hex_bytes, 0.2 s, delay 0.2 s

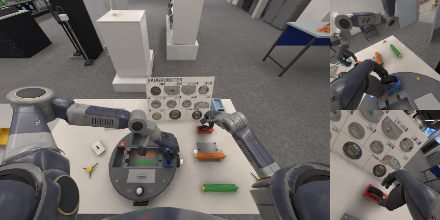R 252 569 336, 0 100 0, 2 0 100, 32, tips 15 23 125, 24 70 125, 6 70 125, -10 40 66, -22 39 60. L 17 537 149, 2 96 -26, -100 2 -1, 13, tips 15 -33 125, 24 -61 125, 7 -61 126, -10 -43 56, -22 -41 51. Base. Head 0 52. Camera 666, 0 79 61, 100 0 0

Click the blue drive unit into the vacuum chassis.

800800800800800800A998008008008008008008008008008008008008008008007F77FE8497F37EE800FEC800800800800800800800800800800800800800800800800800800800800
